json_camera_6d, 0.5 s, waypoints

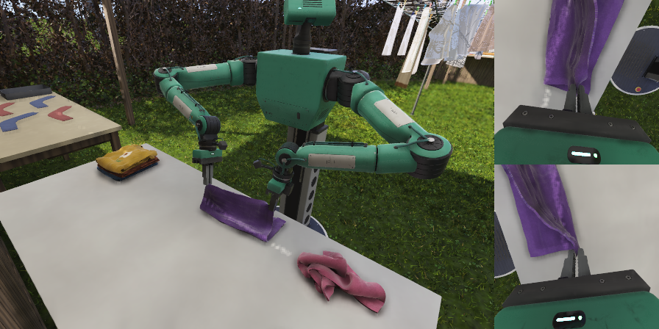R -148 64 962, -3 99 15, -60 10 -79, 6. L 91 150 912, -19 87 46, 48 -33 81, 4. Base. Camera 1461, 3 -87 -49
{"right": {"position": [-0.148, 0.064, 0.962], "rotation": [0.798, 0.115, -0.592, -0.602, 0.104, -0.791], "gripper": 0.006}, "left": {"position": [0.091, 0.150, 0.912], "rotation": [-0.855, -0.378, 0.355, 0.482, -0.327, 0.813], "gripper": 0.004}, "base": [0.000, 0.000, 0.000]}

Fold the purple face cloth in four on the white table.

{"right": {"position": [-0.160, 0.064, 0.948], "rotation": [0.784, 0.117, -0.610, -0.620, 0.180, -0.763], "gripper": 0.008}, "left": {"position": [0.070, 0.144, 0.852], "rotation": [-0.791, -0.461, 0.403, 0.564, -0.292, 0.773], "gripper": 0.003}, "base": [0.000, 0.000, 0.000]}
